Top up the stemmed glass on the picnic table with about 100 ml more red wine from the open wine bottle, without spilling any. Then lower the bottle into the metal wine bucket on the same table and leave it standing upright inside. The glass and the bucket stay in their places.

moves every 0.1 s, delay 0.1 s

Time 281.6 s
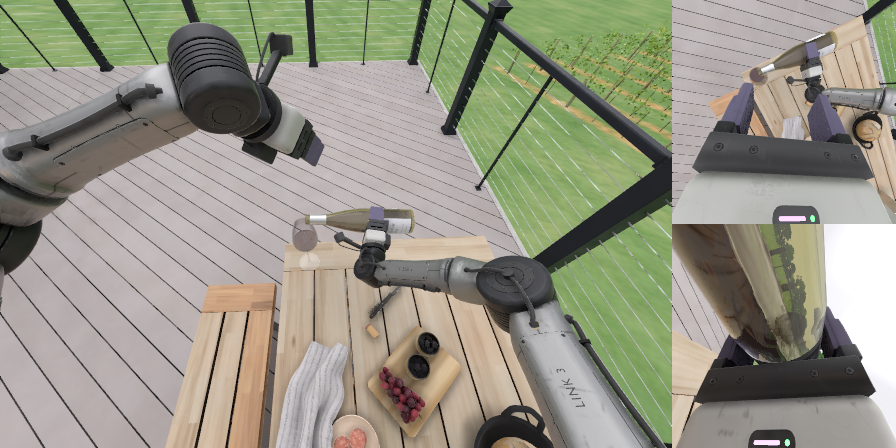C554 R528654367514501599505400500075e572600286 L482568339531581550585500448068e395556289 E504554

R500494501500500498500
R500495501
R500495501501500499500
hold
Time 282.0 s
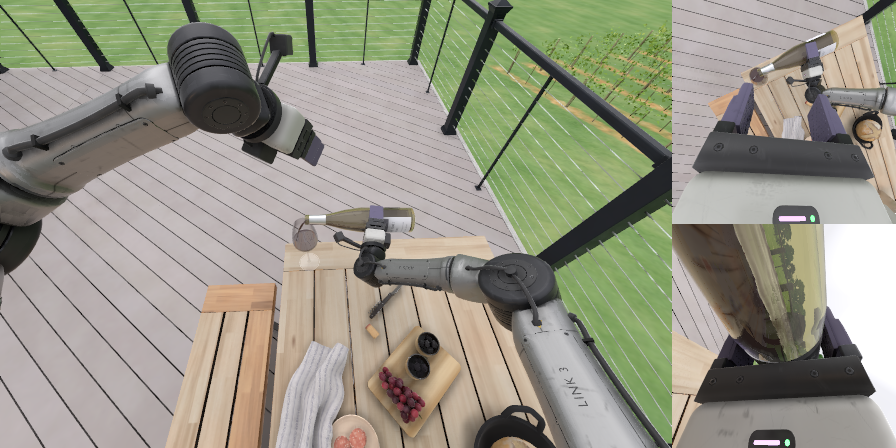C554 R528653367514500599503400500075e573599286 L482568339531581550585500448068e395556289 E504554

R500496501500500499500
hold
hold
R501497501501500499500
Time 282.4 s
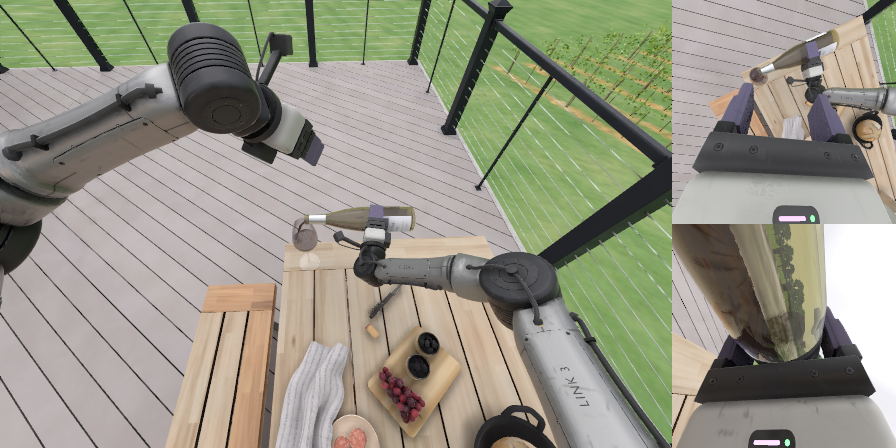C554 R528652367514500599502400500075e573598286 L482568339531581550585500448068e395556289 E504554

hold
R500496501500500499500
hold
R500497501
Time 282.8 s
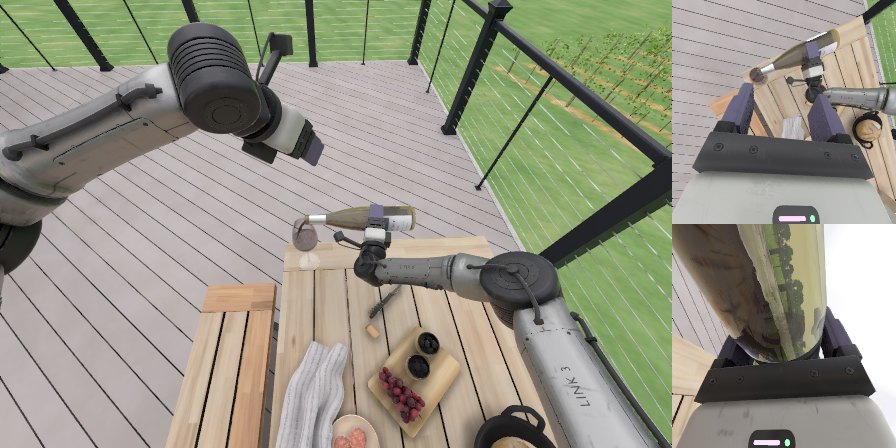C554 R528651367514500599500400500075e573598287 L482568339531581550585500448068e395556289 E504554

R500497501
hold
R500497501501500499500
hold
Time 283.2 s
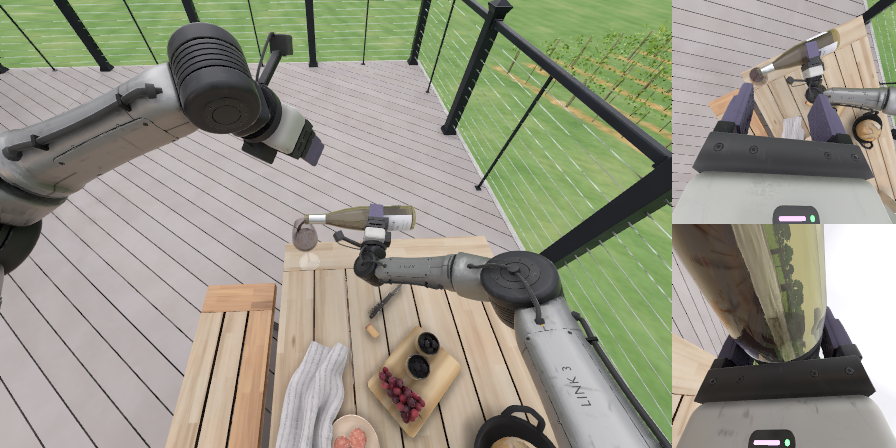C554 R528651367514500599500400500075e573598287 L482568339531581550585500448068e395556289 E504554

hold
R500498501500500500500
hold
hold
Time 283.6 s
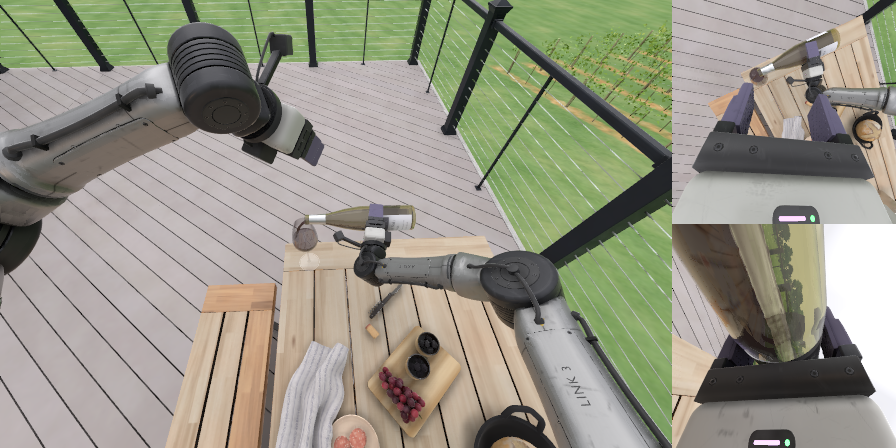C554 R528651367514499599499400500075e573598287 L482568339531581550585500448068e395556289 E504554

hold
hold
hold
hold
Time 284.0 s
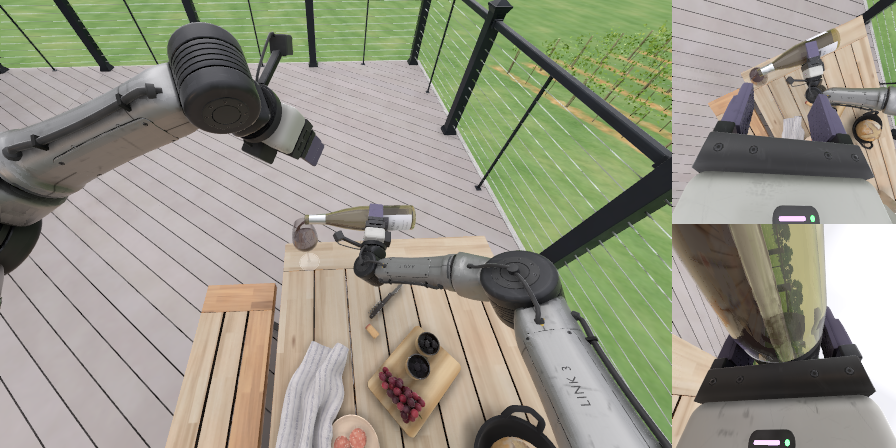C554 R528651367514499599499400500075e573598287 L482568339531581550585500448068e395556289 E504554

hold
hold
hold
hold
